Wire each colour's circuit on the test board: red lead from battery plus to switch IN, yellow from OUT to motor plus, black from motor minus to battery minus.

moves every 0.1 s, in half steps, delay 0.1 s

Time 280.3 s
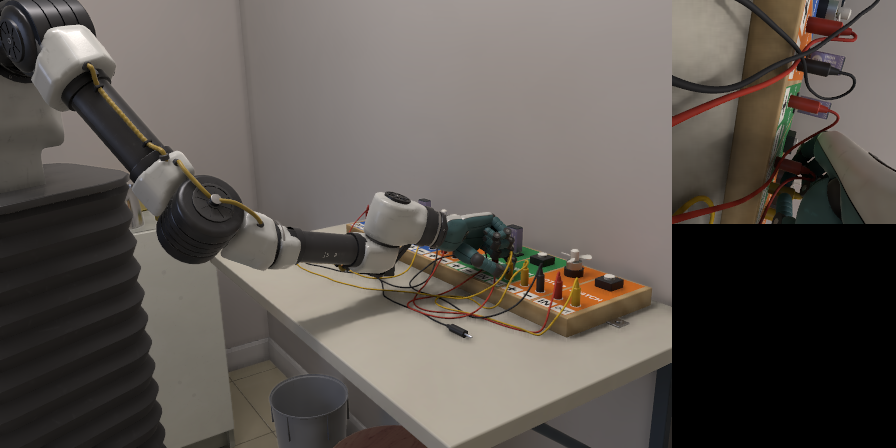C516 R570587477574547451557495582000t515536606i519556609m506545563r490543556l478542551e453549443

hold
R498496500i504481486
R496492501t504517490i503484488m500500501r500499501l501499501
R491478504500502502500t503506497i501495495m500499505r500500503
R486462510502502502500t501496500i499506498m500499509r500498508l501497505
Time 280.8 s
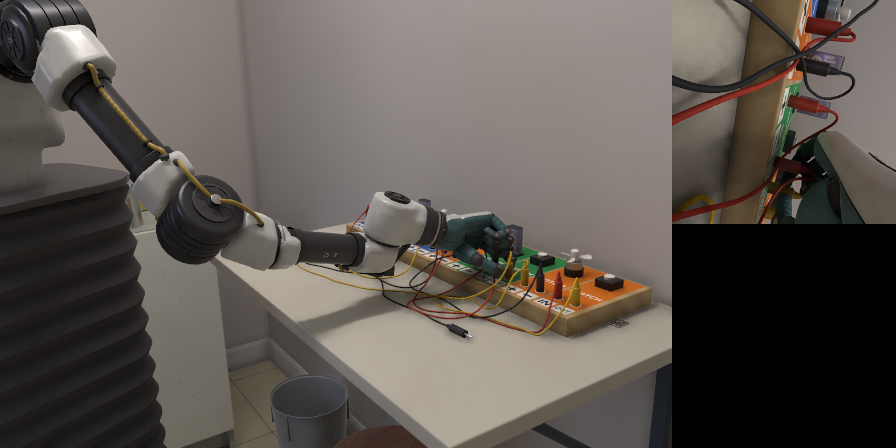C516 R570586476573548451558495581000t517536606i519556609m506545564r490543557l478541552e453549442

R477442516507502505500t501492501i499509499m500501507r500498505l501498506
R466434520514502511500t500491502i499510500m500501504r500499503l500499505
R452446525521504520500t500495500i499505501m500500502r500500502l500500503
R439458533525506527500t500499499m500499503r500500502
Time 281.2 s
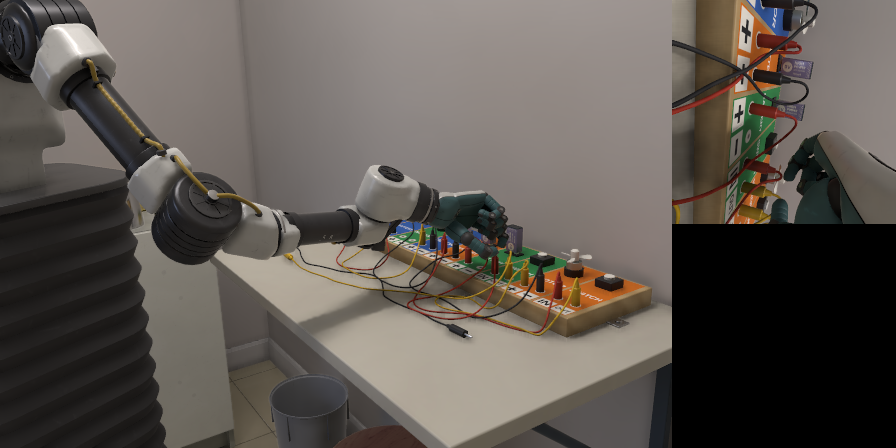C516 R563576481567559455560492579013t518527607i517566608m506544572r490541564l478539558e453546436

R422476546528508532500i500499500r500500502l501500502
R406488555530508532500
R397498558530508532500r500499501
R395500557532508533500r500499501
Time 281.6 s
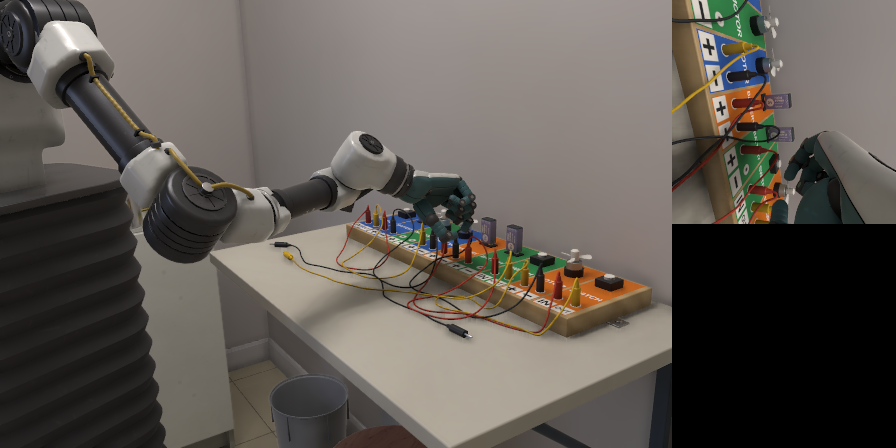C516 R547575490553577464565490575012t518528606i518566608m506544574r490541565l479539560e452544430

R395502559532508533500
R397502560532508533500
R397502560532508535500
R397502560532508535500
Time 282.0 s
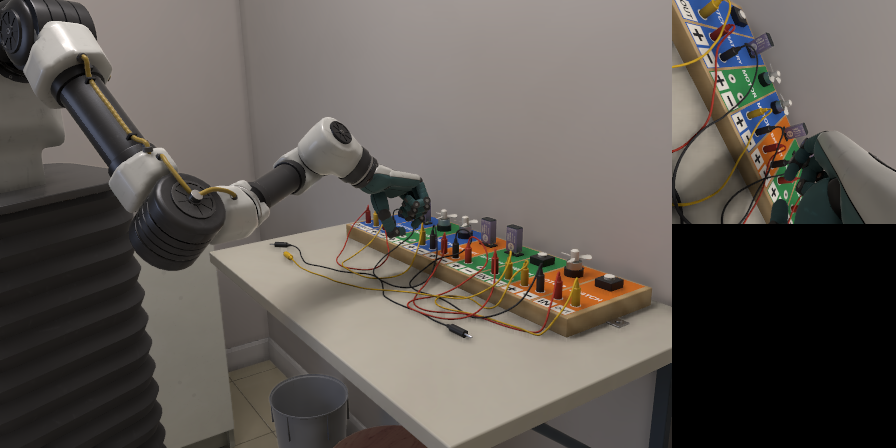C516 R527576502533592481571489569012t518528606i518566608m506544574r490540566l479539560e448547429

R397502560532508533500
R397504560532508533500
R397504560532508533500
R397508560532508533500
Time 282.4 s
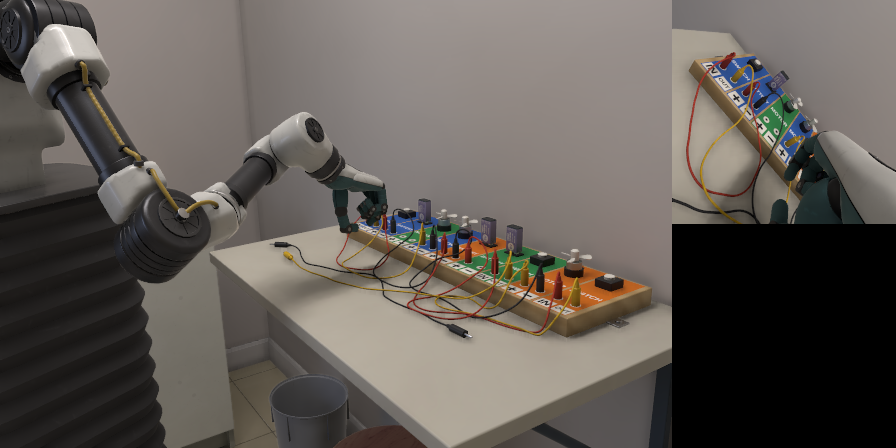C516 R504578515509600503578491562012t518528606i518566608m506544574r490540566l479539560e441553432

R399516560532508533500
R404526557532506533500
R411538552532506533500
R420548546532508533500
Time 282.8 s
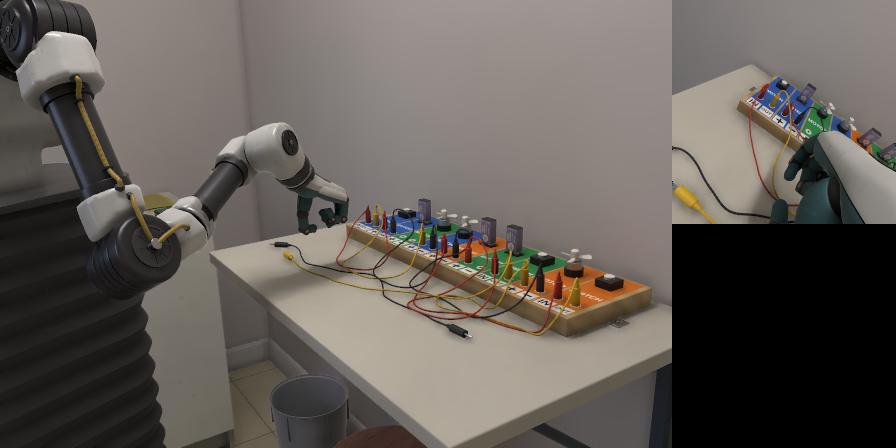C516 R485583526489596524582495557012t518528606i518566608m506544574r490540566l479539560e428561437

R438550535532508533500
R454546526530508532500
R477530514521504520500
R491512506510502510500
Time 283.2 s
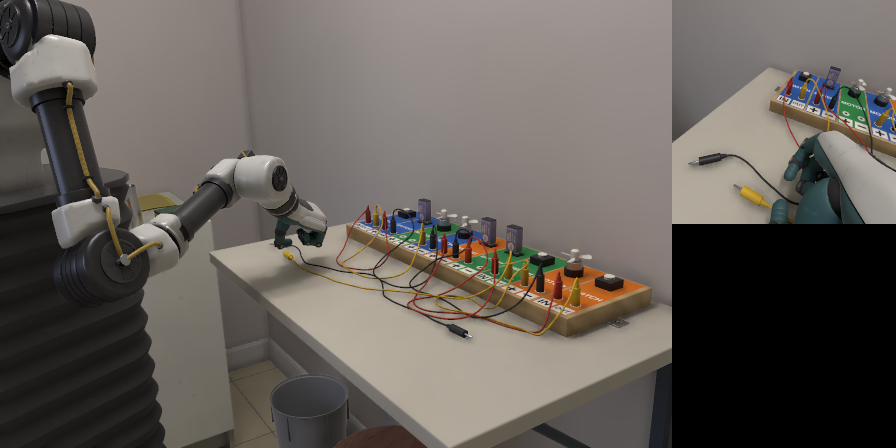C516 R477591531475588540585500553012t518528606i518566608m506544574r490540566l479539560e420563436

hold
R500496502
hold
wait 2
R499498504
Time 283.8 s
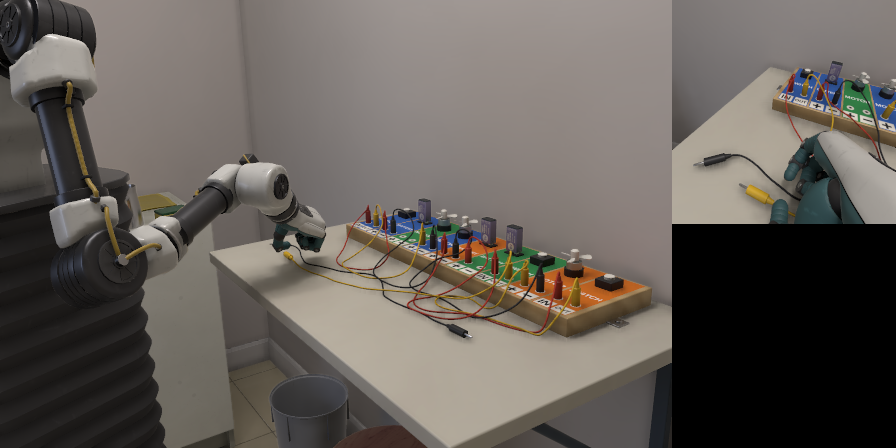C516 R477591531474587541585501553012t518528606i518566608m506544574r490540566l479539560e420563435

hold
hold
R500498502
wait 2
R490512512500508498500t500502499i500498499l500500499
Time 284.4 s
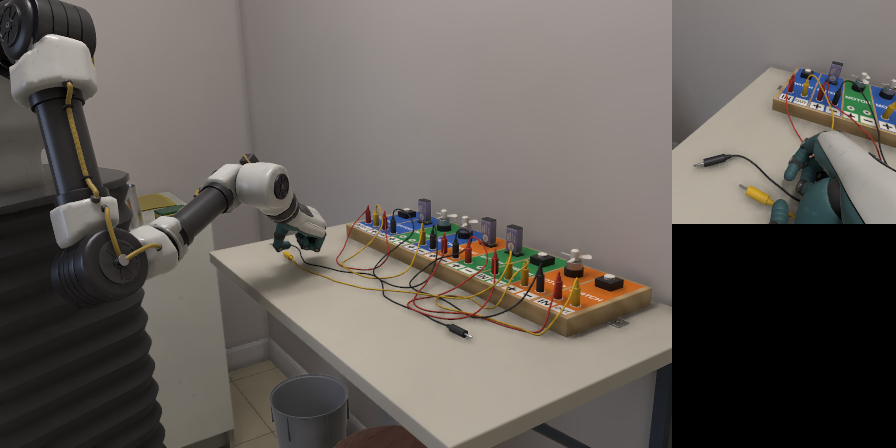C516 R477591531474587541585501553012t518528606i518566608m506544574r490540566l479539560e420563436

R481524525500516498500t500507498i501494498m500500498r500500498l500500498
R474530528498516500500t500503499i500497499m500499500r500500499l500500499
R481526523498512500500t500507498i501494498m500500498r500501498l500500498
R490522512t500499500i500499500m500500501r500500501l500500501
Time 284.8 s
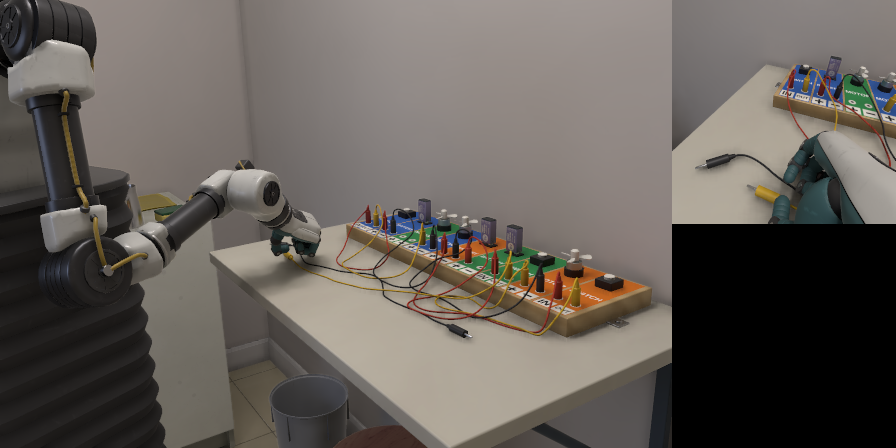C516 R474595535478588543589500546005t518533605i518562606m507543573r490540565l479539559e408568446

R497518506500504500500t500497502i500502502
R500510500i499504502
Rr500500501
hold
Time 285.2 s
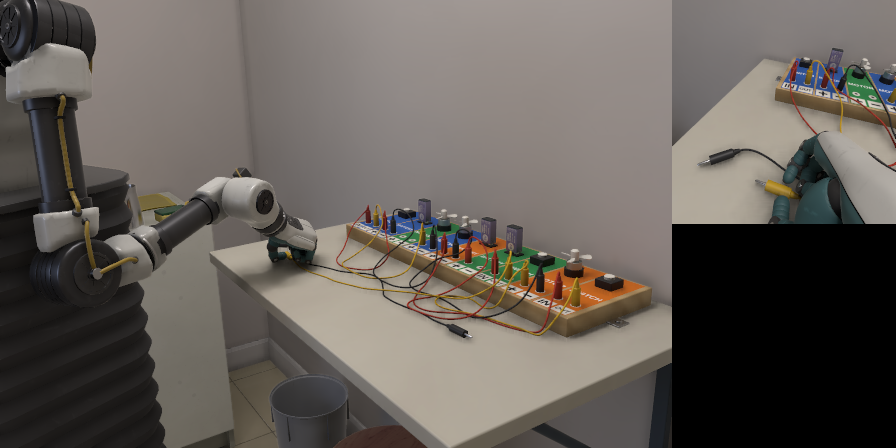C516 R473599536479588543590500544007t518531606i518563608m507544574r490540566l479539559e406568447

hold
hold
R500500502t500502500i500498500
R500502502t500505500i501495500
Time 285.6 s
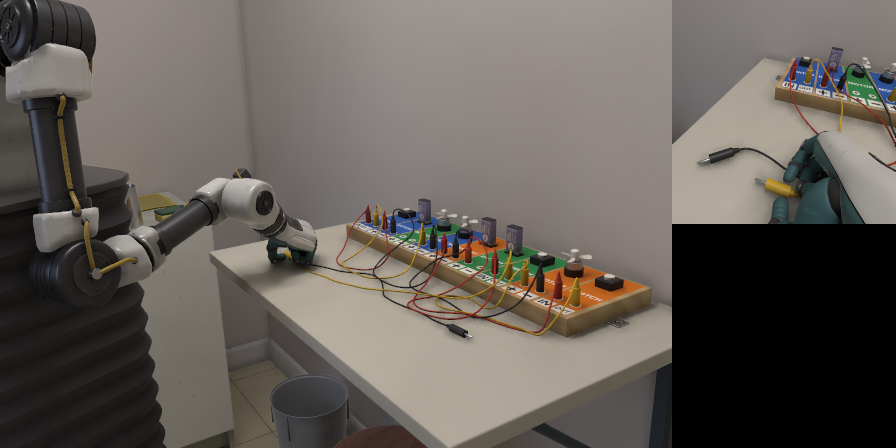C516 R473599536479588543590500544008t518531607i518563608m507544574r490540566l479539560e406568447

hold
R498502502i501495500
Ri500495500
Rt499499499i500498499
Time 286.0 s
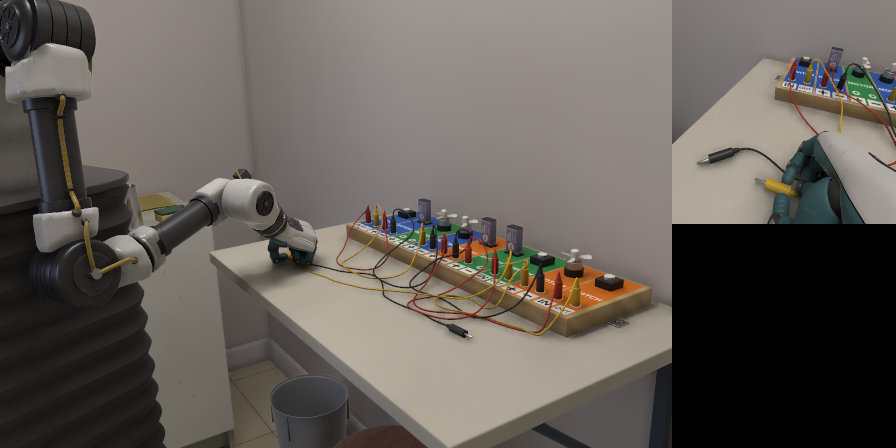C516 R473599536479588543590500544001t518535607i519559608m507544574r490540566l479539560e406568447

Rt500503497i501495497m500500498r500500498l500500498
Rt500507496i501492496m500500497r500500497l501500497
Rm500500497r500500497
Ri501493497m500500497r500500497l501501497
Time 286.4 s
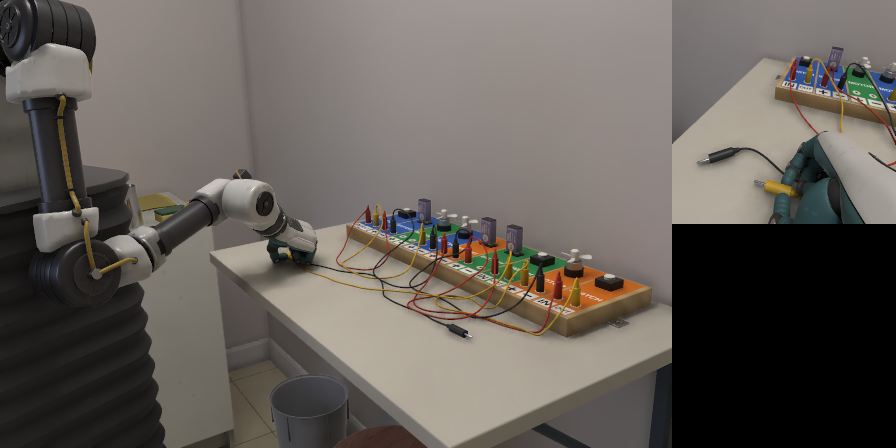C516 R473599536479588543590500544000t518535605i519556607m507544571r490540563l479539557e406568447

R502490500494500497500m500500497r500500497
R514458501476500487500m500500497r500500497l500500498
R529422497460498476500t501506498i501494498m500500497r500500497l500500498
R547402497451500470500m500500497l500500498
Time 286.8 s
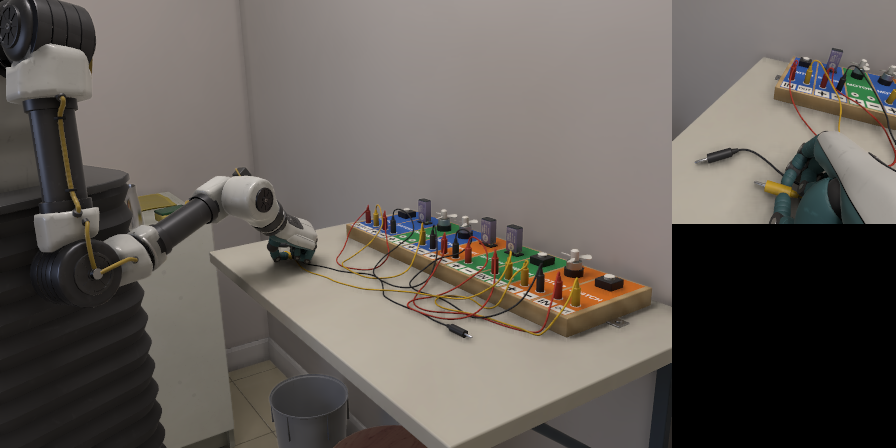C516 R476593535485594532590499544000t517535606i519556607m507544568r490540560l479540554e406569454

R564406494446500471500i501494497m500500497r500501497l500501498
R584418498446500471500m500500497l500501498
R598436500444498471500
R607456504446498471500m500501498r499501499l500501499
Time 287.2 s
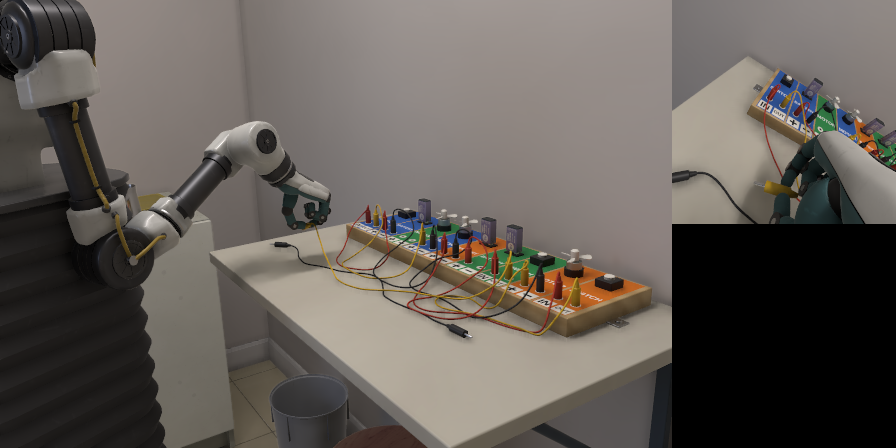C516 R489579533501600503589498545000t518535606i519556608m507544564r490541557l479541552e417568475

R613466507447500469500
R614474510447500469500
R614478510447500469500r500502499
R612480511447498469500
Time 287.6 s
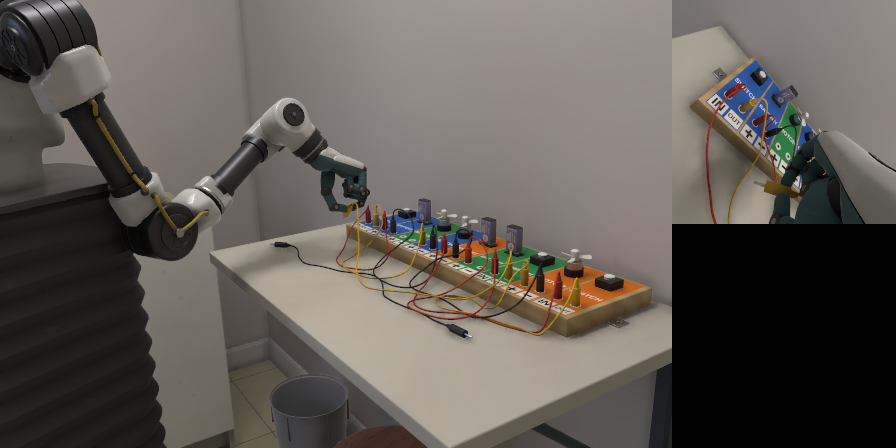C516 R514573533522591464588497547001t518535606i519556608m507545563r490542556l478541551e430561490

R603488514449498468500
R586500519447498467500
R563516524449498470500
R533532529454498473500
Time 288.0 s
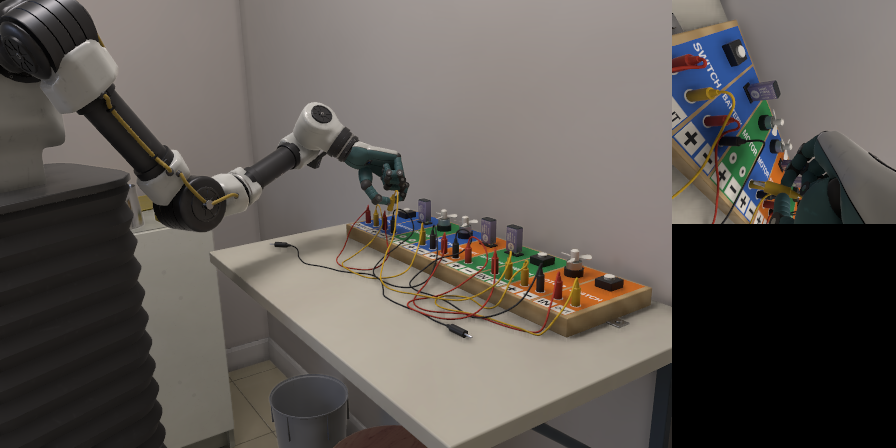C516 R531572535536571439588497548001t518535606i519556608m507545563r490543556l478541551e437554500

R510544531462498476500
R495548526473498483500
R491538517484498489500t500505498i501496498
R493522507493498495500t500503499i500498499m500500501
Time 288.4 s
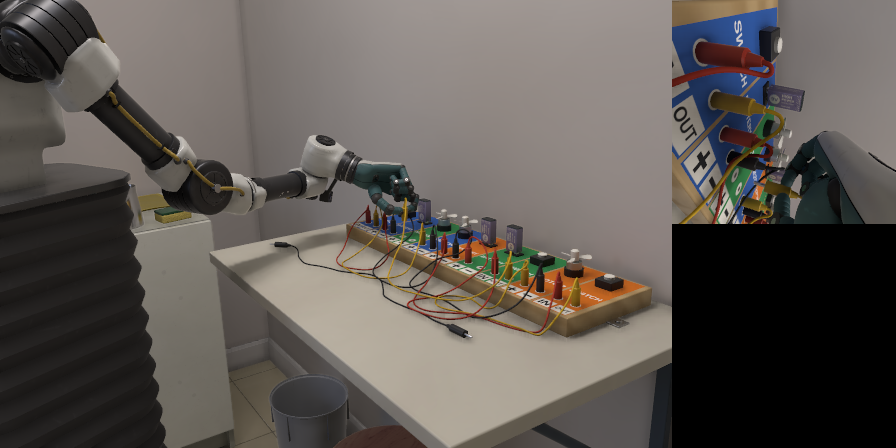C516 R534580540545549425587496549001t518535606i519556608m507545563r490543556l478541551e438550506

Ri500497499m500500502r500499502l501500501
Rm500500503l501499502
Rr500499502
Rm500499502r500500502
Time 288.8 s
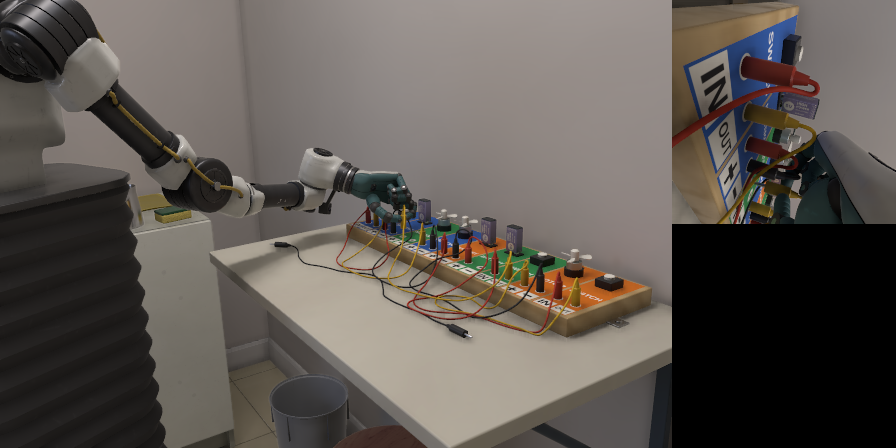C516 R534581540546548425586496550001t517534607i518556608m507545565r490542558l479541553e437550506

hold
hold
R496496497
hold
R496494497
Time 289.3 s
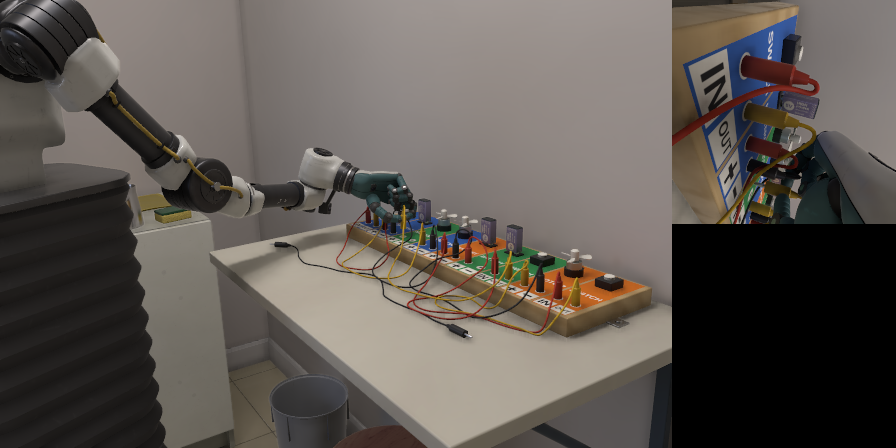C516 R533582540546548425586496550001t517534607i518556608m507544566r490542559l479540553e437550506

hold
R496496499
hold
R496500499500500498500
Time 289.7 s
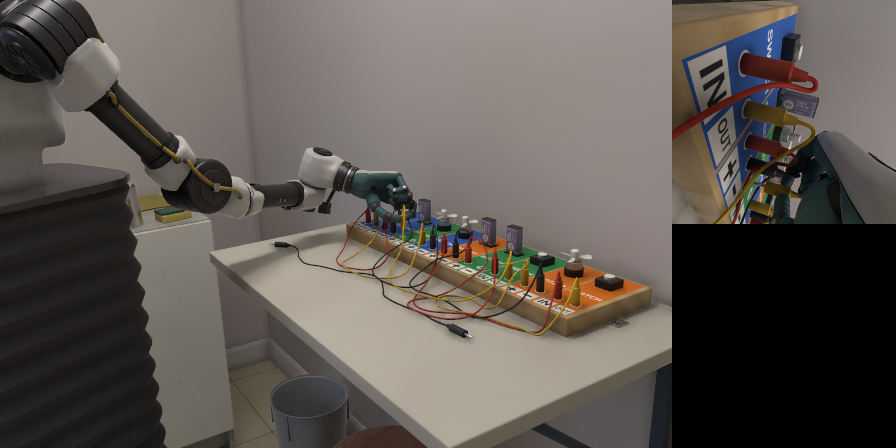C516 R533581540546548425587496550001t517534607i518556608m507544566r490542559l479540553e437550506

R496504501501500496500
R494506501
R496506501
R496502499
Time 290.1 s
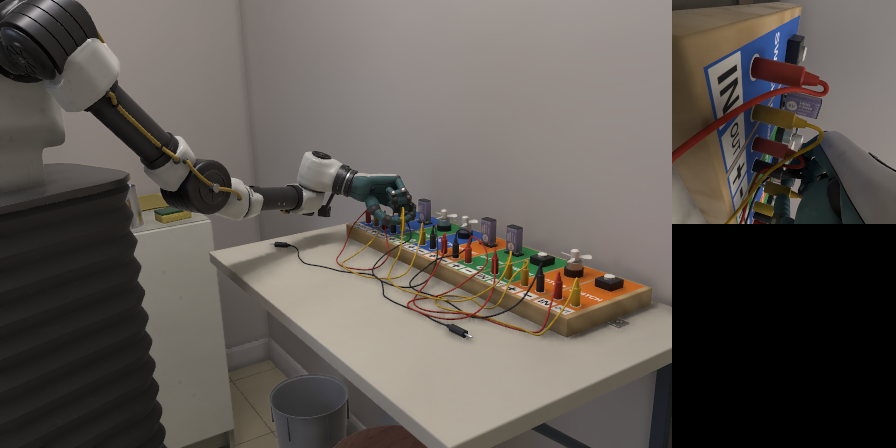C516 R533583540546547425586495550001t517534607i518556608m507544566r490542559l479540553e437551505

R498500500
hold
hold
hold
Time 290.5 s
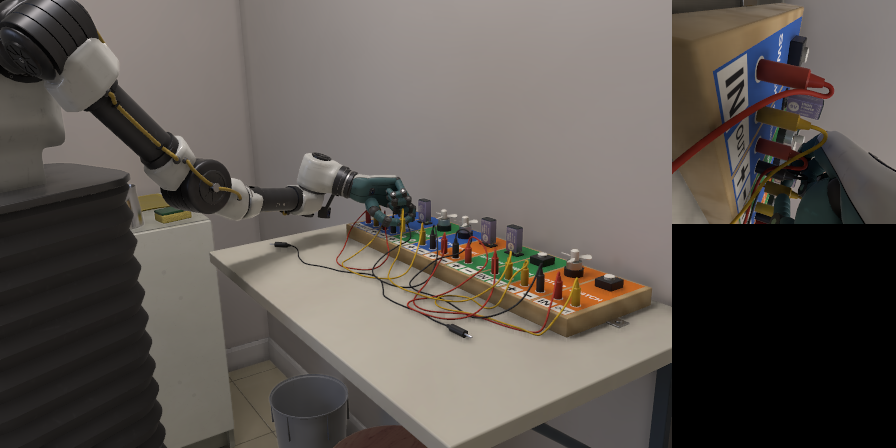C516 R533583540546547425586495550001t517534607i518556608m507544566r490542559l479540553e437550506

R498500500t501505498i501496498m500500501r500499500l500500501
Rt501508496i501493496
R496500499t501510495i502491495m500501499r500500499l500501499
Rt502512494i503489494m500501498r500501498
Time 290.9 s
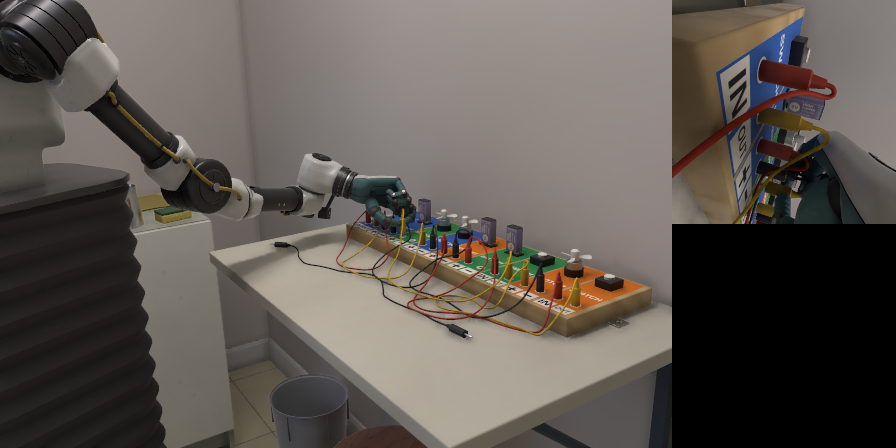C516 R533584540546547425586495550000t517535606i519556608m507544566r490542559l478541553e437550506

Rt502514493i503487492m500500497r500501498l500501498
Rt502515492i500485490m500500497r500501498
Rt502516490i497483488l500500499
Rt504515491m500501499r499501498l500500499
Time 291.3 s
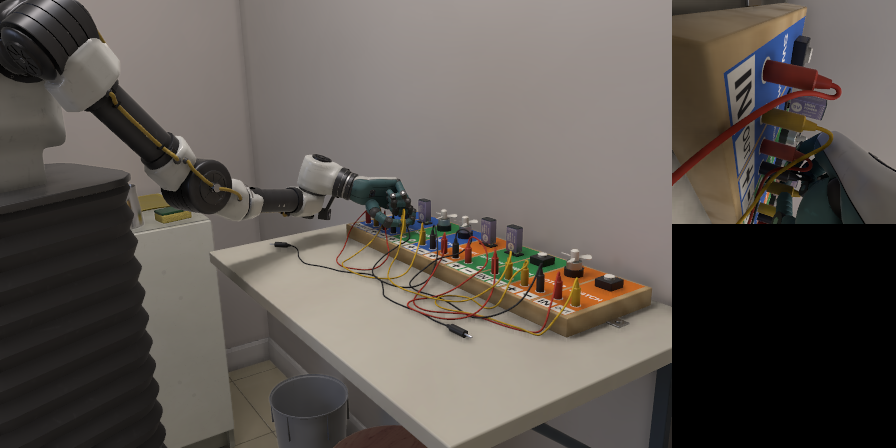C516 R533584540546547425586495550000t516536606i519557609m507544563r490543557l478542552e437551505

Rt503511494i502487492m500501499
Rt503510495i502488493
R498496500t502509496i501490494
R498498500
R498500500
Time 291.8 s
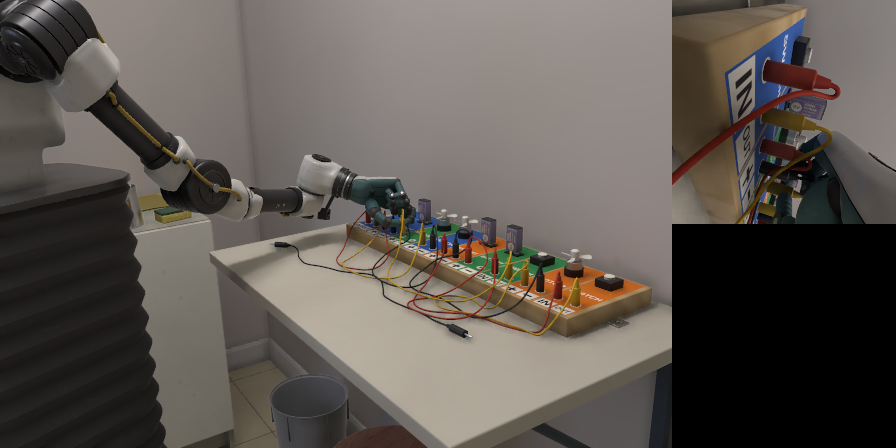C516 R533584540546547425586495550000t516536606i518556609m507545562r489543556l478542551e437551506

hold
hold
hold
R498502498t503511495i502488493
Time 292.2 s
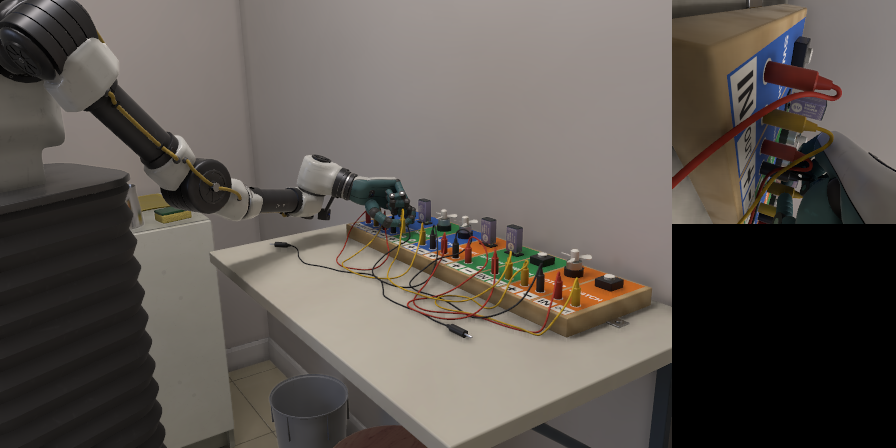C516 R533584540546547425586495550000t515536606i518556609m507545562r489543556l478542551e437550506

R498508498t504513493i503486491
R496512497t504515492i501484490
R492514498500502500500t504517490i498482487
R492514498t505519488i502481486
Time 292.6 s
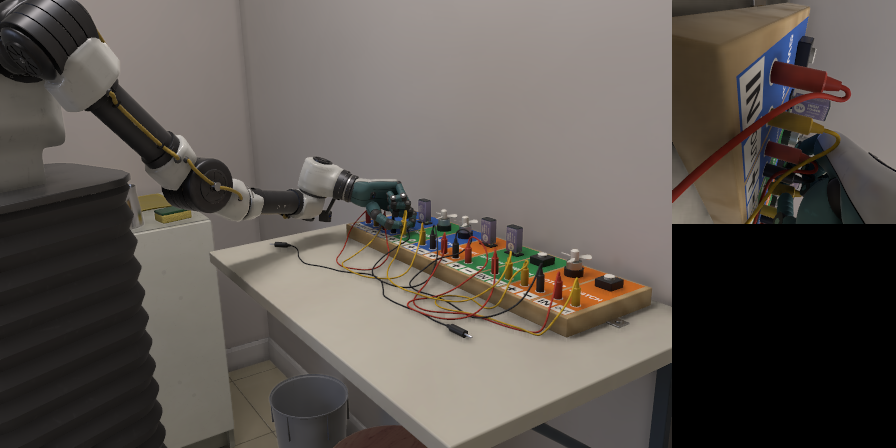C516 R533586540546547425587494550000t514537606i519557609m507545562r489543556l478542551e437550506

R494516499i504480486
R496518497i504480486
R496520497
hold
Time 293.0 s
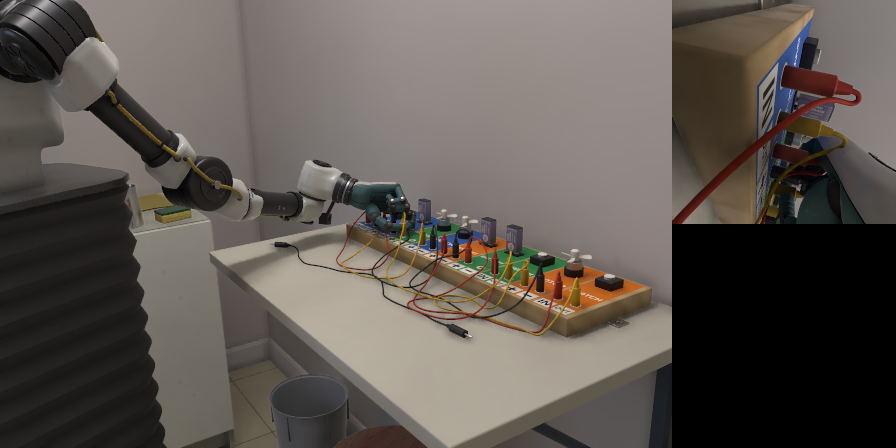C516 R533587540546547425587493549000t513537606i518556609m507545562r489543556l478542551e438549506

hold
R496506499
R494496499t506515491i503485489m500499502r500499501l501500501
R488486508500498502500t505504497i501496495m500499506r500500504l501499504
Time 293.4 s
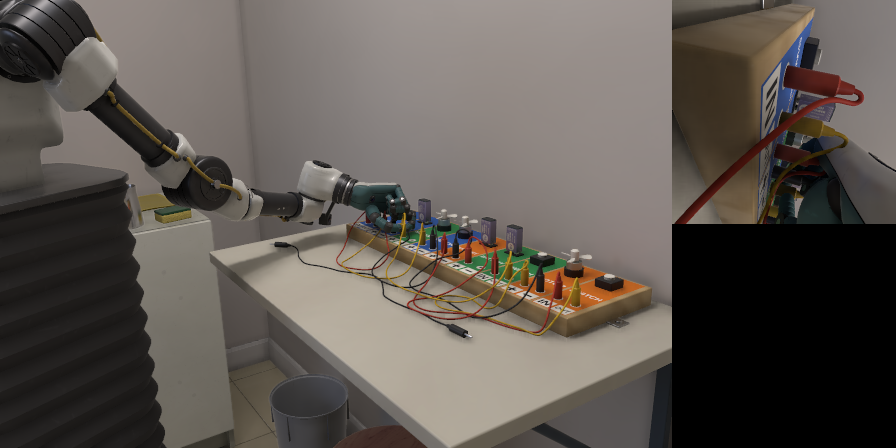C516 R533587540546548425587494549000t514537606i519556609m507545562r489543556l478542551e438550506

R482474519501498504500t504494500i499507498m499499510r501496507l500499505
R479456526506496509500t502492501i498509499m499501508r501498508l501498507
R477442526513492517500t501491502i499509500m500500503r500499505
R468442516521486527500t500496501i499504501m500500502r500501503l501499503
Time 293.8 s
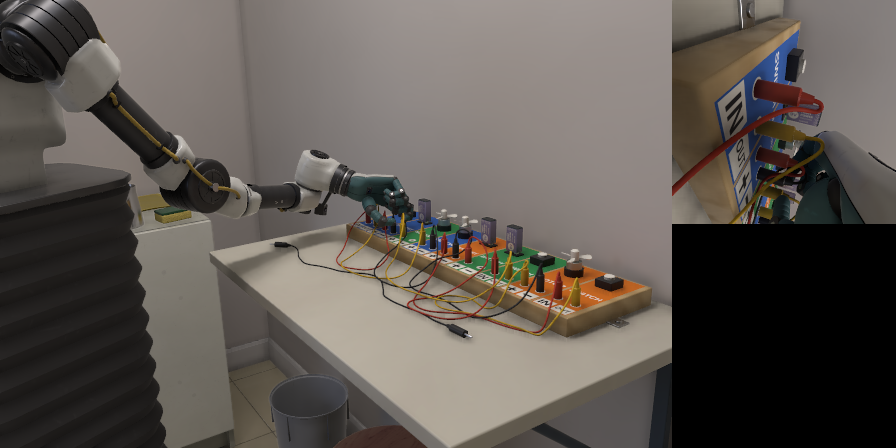C516 R530581544545553428586497552011t517529606i518565607m506545572r490540564l479539558e435551507

R459452512528482536500r500500502
R441466509533480541500i500499500m500500502
R427480508534480543500
R413492510534478545500m500500501
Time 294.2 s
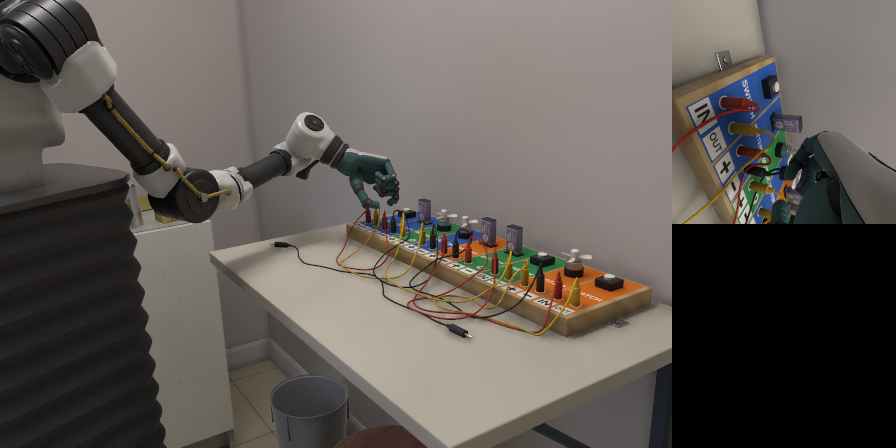C516 R520576547536577447578506562012t517528607i517566608m506544573r490540566l479539559e430555503

R406500511534478545500
R404504510536478546500
R404506510536480548500
R407510509536480548500
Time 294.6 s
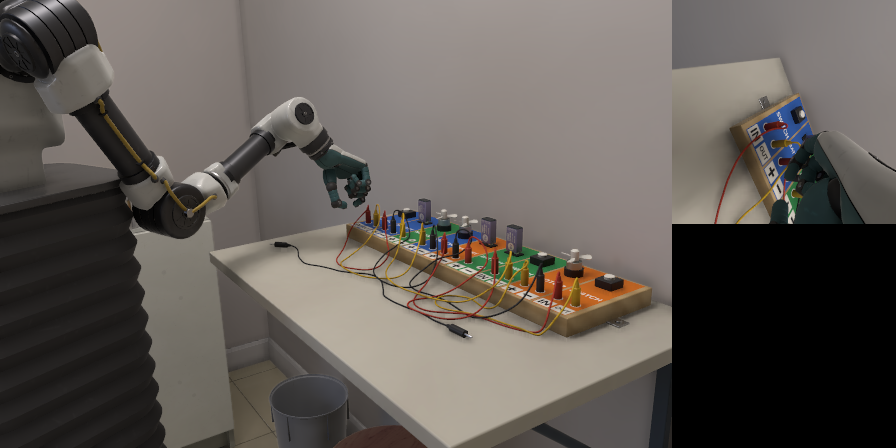C516 R502577550517594472565511576012t517528607i517566608m506544574r490540566l479539559e425560497

R411518509534480547500
R413528508534480547500
R417534509536480548500
R425540508536480548500
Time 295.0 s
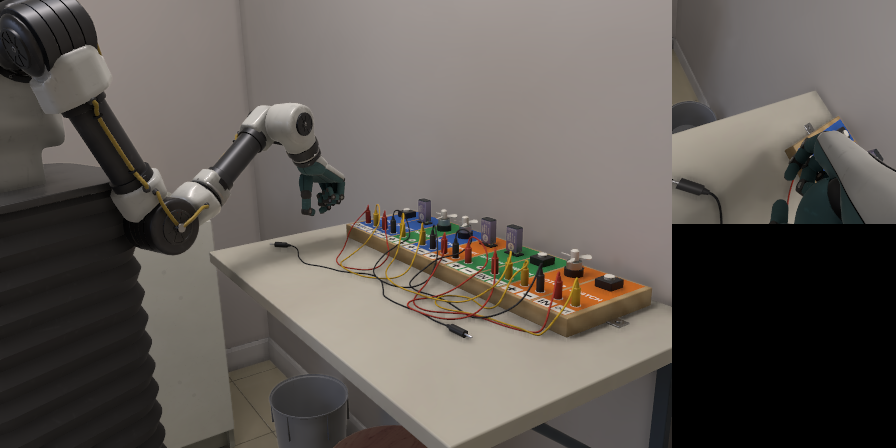C516 R484582552490599494549510586012t517528607i517566608m506544574r490540566l479539559e425564485

R436544506536478548500
R452542505536480548500
R469538502534482545500
R485522501523490531500
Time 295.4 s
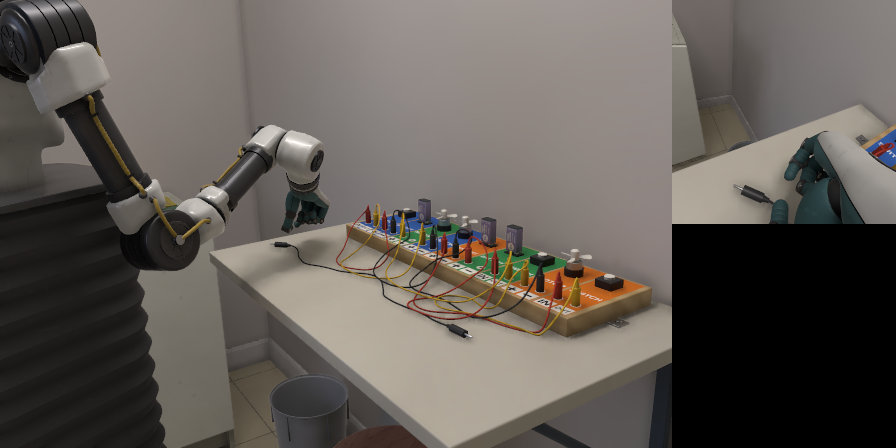C516 R472591554457589514533501595012t517528607i517566608m506544574r490540566l479539559e431565469

hold
hold
hold
hold
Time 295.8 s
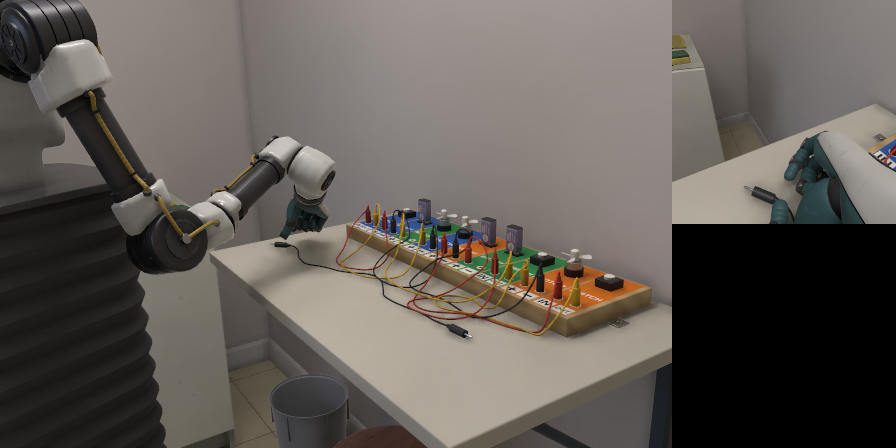C516 R472591555454588516532500595012t517528607i517566608m506544574r490540566l479539559e433564467

R500500498500500500500
R502502500
hold
R500498502
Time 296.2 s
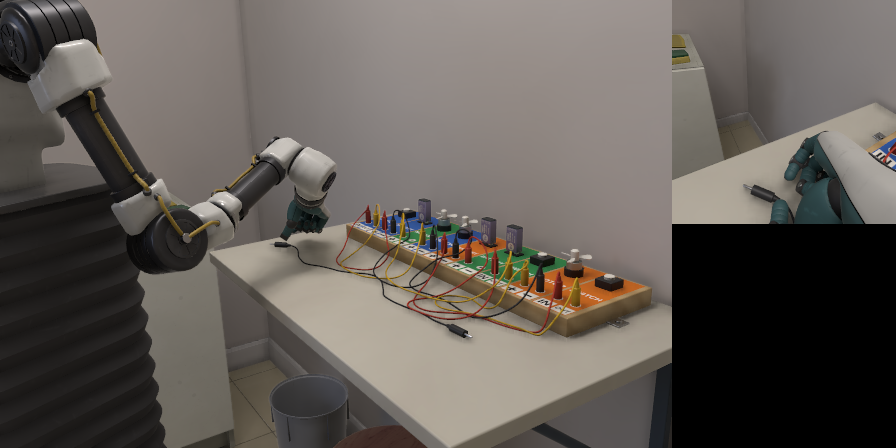C516 R472592554454588516532500595012t517528607i517566608m506544574r490540566l479539559e434564467

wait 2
R483514505500502500500t500502499i500498499
R468528508500504500500t500507497i501494497m500500498r500500498l500500499
R468536508t500503499i500497499m500499500r500500499l500500501
R483526505500502500500t501507498i501494498m500500498r500500498l500500498
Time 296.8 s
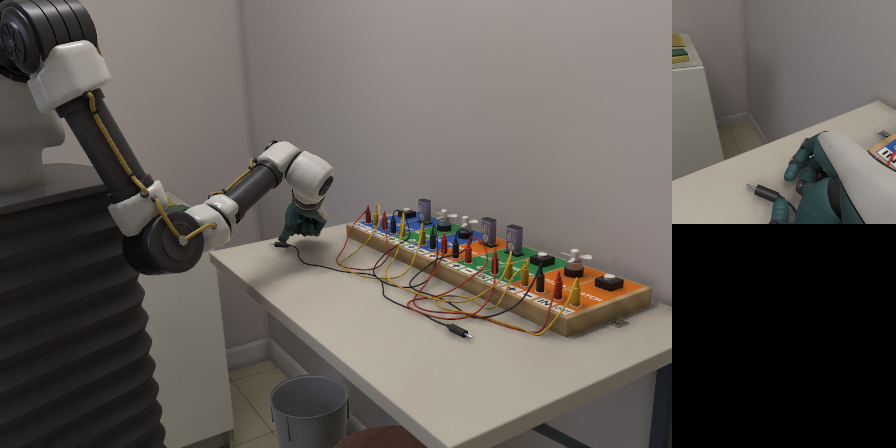C516 R469596555454587516534500594006t517532605i518562606m506544573r490540565l479539559e428566468

R496516501t500499501i500499501m500500501r500500501l500500501
R498506500t501504499i501495499m500500498r500500498l500500498
Rt499496502i499503502m500500502r500500501l500500501
hold
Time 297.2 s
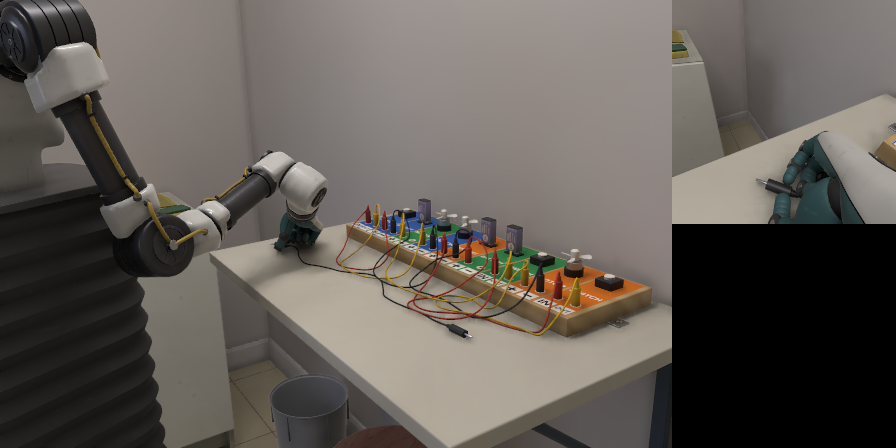C516 R468599556454587517534500594002t518535605i519559606m506543572r490540564l478539558e428566468

hold
hold
Rt500499500
R498496502
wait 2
R498498502t501505500i501495500
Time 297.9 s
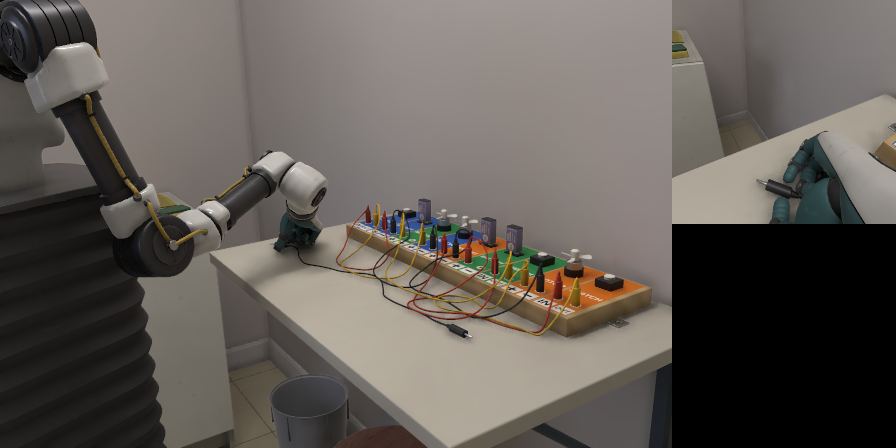C516 R468598556454587517534500594008t517531606i518563608m506543574r490540566l478539559e427566468

R498502502
Rt500504500i500495500
Rt500502500i500495500
Rt500499499i500498499
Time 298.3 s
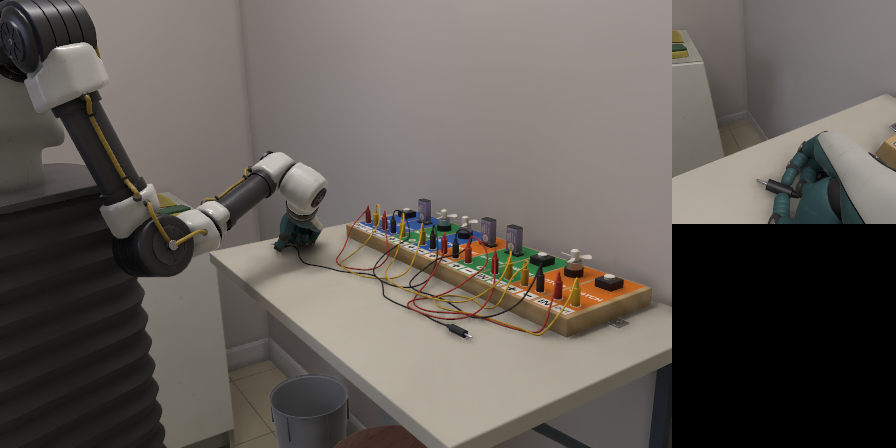C516 R468599556454587517534500594001t518535607i518558608m506543574r490540566l478539559e427566468

Rt500502498i501496497m500500498r500500498l501500498
Rt500505497i501495497m500500497r500500497
Rt500502499i500498499m500500497l501500497
Rt500503499i500498500m500500497r500500497
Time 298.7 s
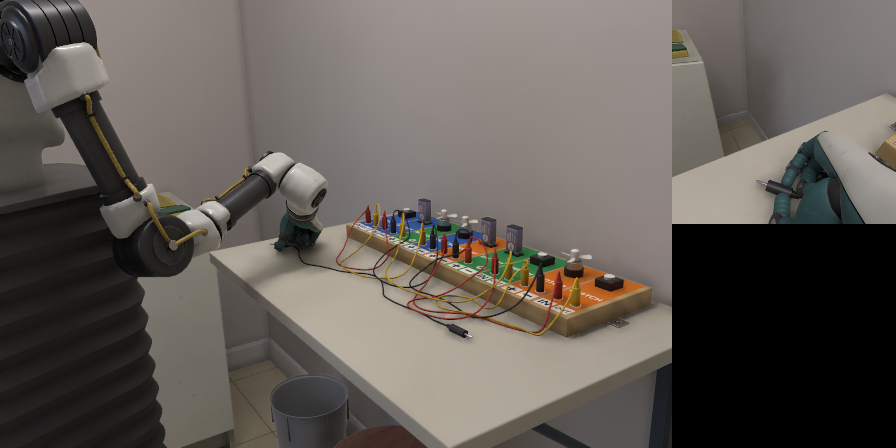C516 R468599556454587517534500594001t518534606i519557607m506544571r491540563l479539557e427566468

R500478498493504493500m500500497r500500497l500500498
R507442495480510476500m500500497l500500498
R520412490470516464500i500496499m500500497r499501498l500501498
R538400485467520457500t501504499i501495498m500500497r499501498l500501498
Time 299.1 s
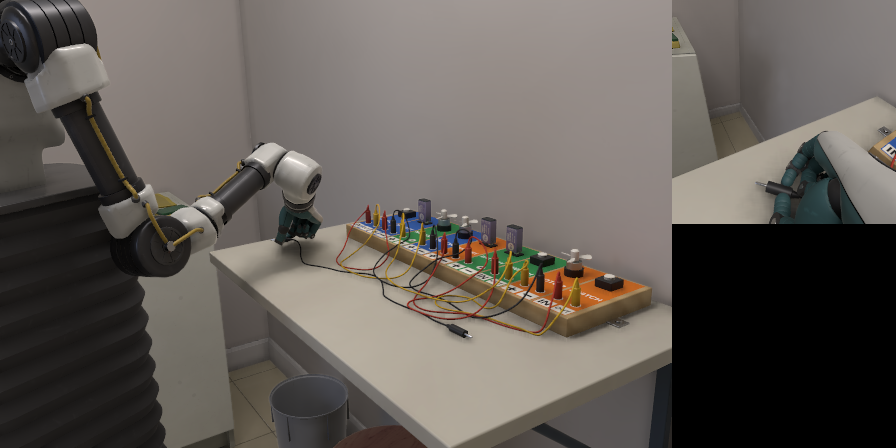C516 R470591555467594510539505592001t517535606i518557608m506544568r490540560l479539555e424567473

R557412478465520459500t501505498m500500497r500501498l500501498
R577428472466520457500t501506498i501495497r500501498l500501498
R592448467464520456500t500506497i501494497m500501498r500501498l500501498
R602466465466520457500t500507497m500501498
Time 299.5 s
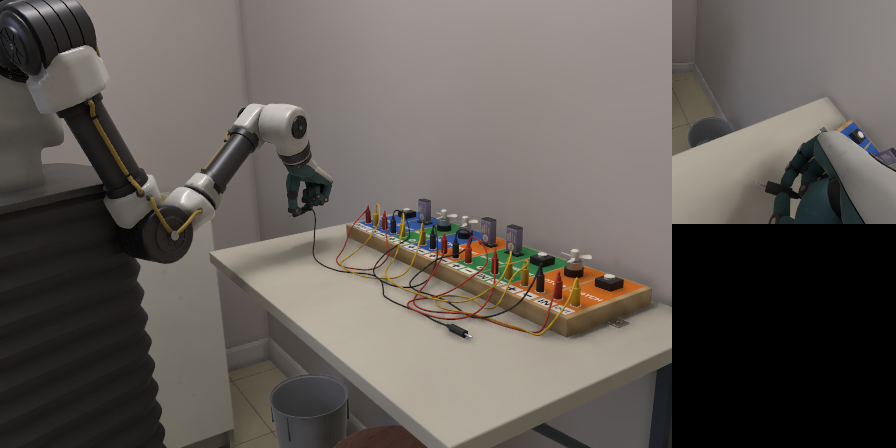C516 R485578549493599491554511584000t518535606i519556608m507544565r490542558l478541552e425564486

R606474465466520457500i502493496r500501498l500501499
R607478463464520456500t501508496
R604480465464518456500r500501499
R604480467464518456500
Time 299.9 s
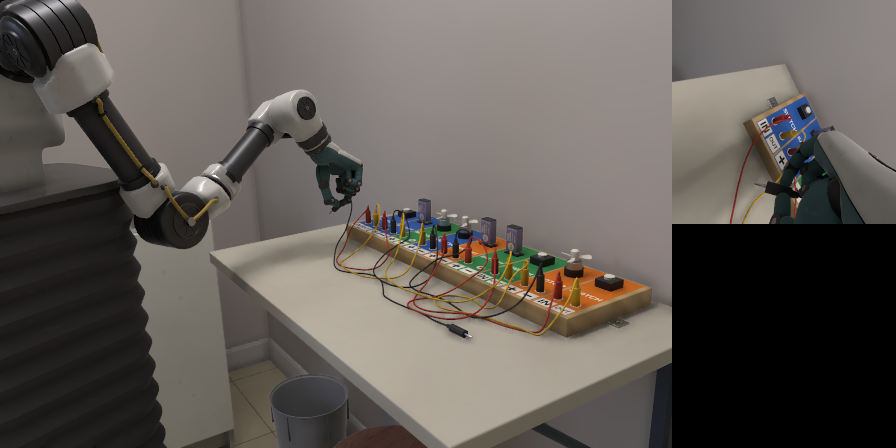C516 R506574541517593468567512573000t517535606i520556608m507545563r490542556l478542551e430560492

R606482467466518457500
R604484469466520457500
R597494472466520455500
R586506478464520454500
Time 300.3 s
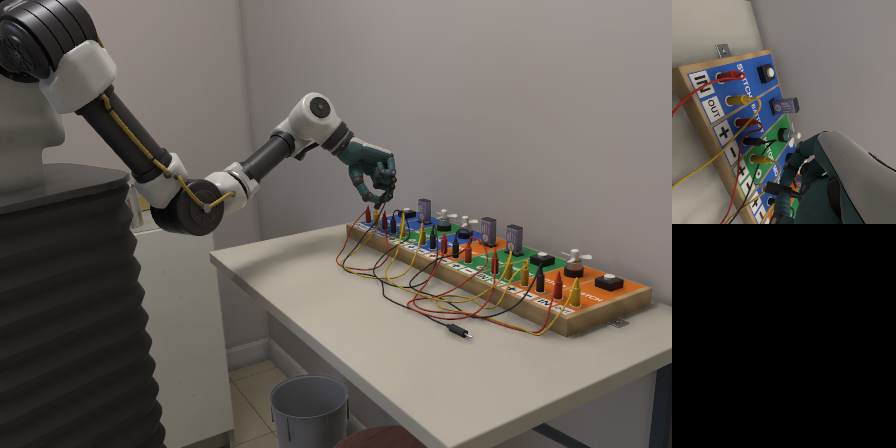C516 R527571534535576446579507561000t517535606i520556608m507545563r490543556l478542551e436556495

R566522486466518457500
R542536496471516462500
R522546504477510469500
R507548507484506479500
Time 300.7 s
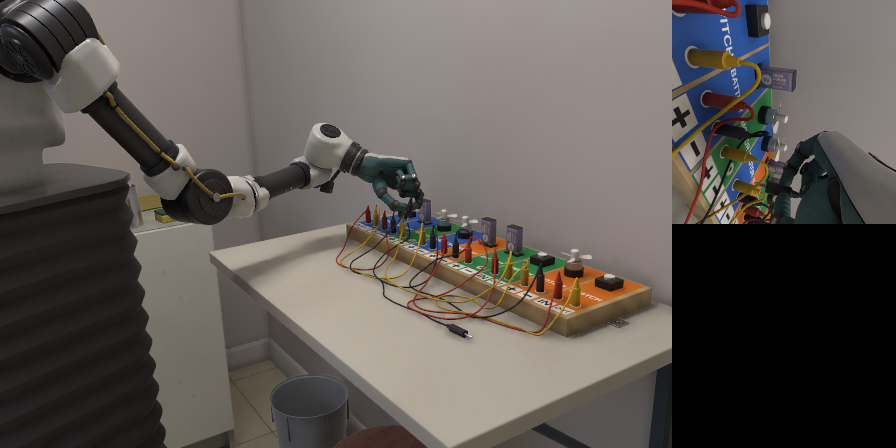C516 R537578532545552427586497551000t517535606i520556608m507545563r490543556l478542551e439553499

R501534506490504488500t502505498i500494497
R498516502495502495500t501503499i499496498
R498502500m500500501r500500501l501499501
Rm500500502r500500502
